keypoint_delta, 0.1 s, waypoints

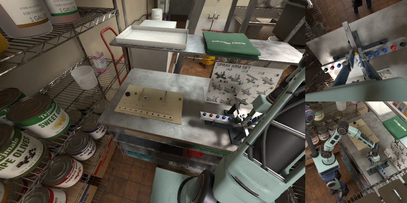R 515 535 319, 0 100 1, -94 0 33, 16. Base. Camera 678, 0 75 66, 100 0 0

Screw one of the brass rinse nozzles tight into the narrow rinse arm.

R500501500485499505516499496 B500500500
